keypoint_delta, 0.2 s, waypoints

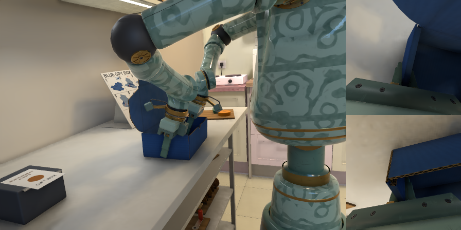R 36 284 1023, -36 92 14, -34 1 -94, 9. L -47 291 808, -32 94 12, 34 0 94, 9. Base. Camera 1173, -2 21 98, 100 8 0

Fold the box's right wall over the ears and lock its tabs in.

R499514499501499500504500509 L503509499489497500492497509 B500500500
